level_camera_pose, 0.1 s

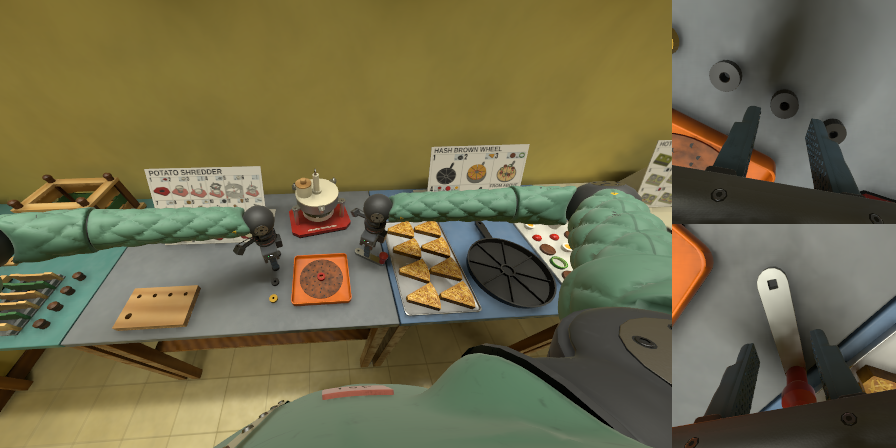R 127 679 489, 0 100 0, 52 0 86, 45. L -222 682 440, 0 100 0, -39 0 92, 40. Base. Head -14 47. Camera 738, 0 74 67, 100 0 0
R532670372500600500552500586045 L445670360500600500461500592040 B500500500 E500500

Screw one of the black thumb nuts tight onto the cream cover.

L445672360
